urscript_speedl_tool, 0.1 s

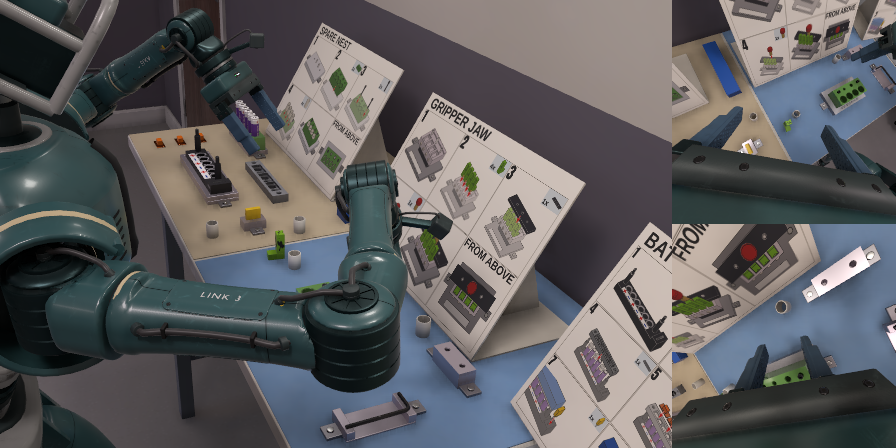R 94 599 942, 20 93 31, 10 29 -95, 46. L -110 472 1230, 59 79 -18, -29 0 -96, 110. Base. Camera 692, 1 46 89, 100 -3 0

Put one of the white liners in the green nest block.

speedl(in_tool([0.092, 0.024, 0.026, 0.38, 0.45, -1.68]), a=5) # right
rq_move(149) # right
speedl(in_tool([0.000, 0.000, 0.000, 0.00, 0.00, 0.00]), a=5) # left
rq_move(0) # left
set_base([0.000, 0.000, 0.00])
